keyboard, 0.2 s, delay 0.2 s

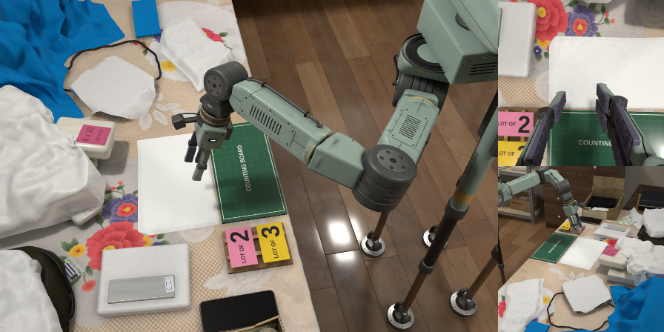R -124 933 771, -31 94 -11, -18 6 98, 46. Camera 1053, 0 77 64, 100 0 0

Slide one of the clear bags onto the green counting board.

-
